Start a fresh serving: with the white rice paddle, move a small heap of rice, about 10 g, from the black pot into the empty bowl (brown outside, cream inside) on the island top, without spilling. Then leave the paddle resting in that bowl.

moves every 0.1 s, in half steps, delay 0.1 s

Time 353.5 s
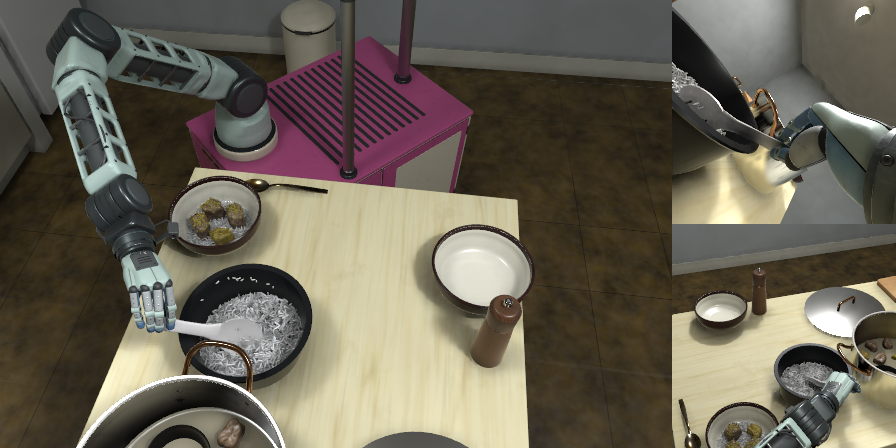C552 R427701357511572431555438444000t515533603i518546605m501543605r490541602l477542592e369671499

hold
hold
Rt501532480m501491495
hold
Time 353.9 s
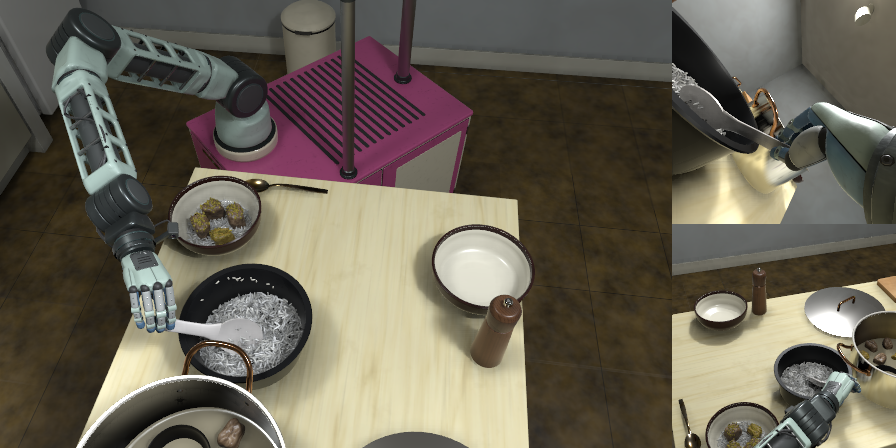C552 R427701357511572431555438444000t515533603i518546605m503544605r490541602l477542592e369671499

hold
hold
hold
hold
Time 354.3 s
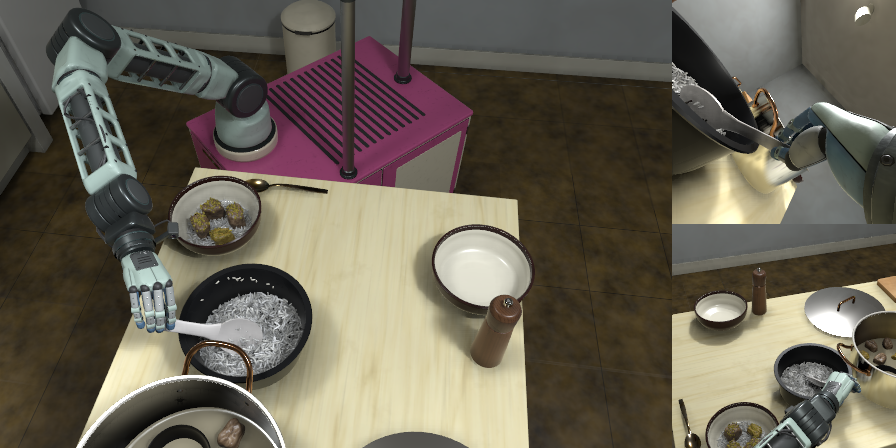C552 R427701357511572431555438444000t514533603i518546605m502544605r490541602l477542592e369671499

hold
Rt500532481i498478488
hold
hold
